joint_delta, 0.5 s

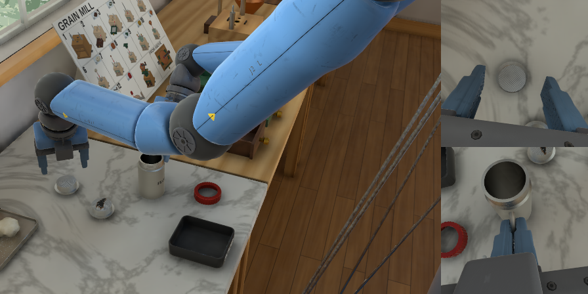R joints -10 30 42 46 -81 -107, 531 26 62, -20 68 -71, 96 28 0, 6. L joints 2 28 57 12 -69 142, 659 188 71, 28 -19 -94, -56 -83 0, 70. Torso joints 746. Base. Camera -93 748 783, 44 -68 -59, -81 -59 7

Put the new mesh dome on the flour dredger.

R500501499500500499494 L501504462506538489484 B500500500
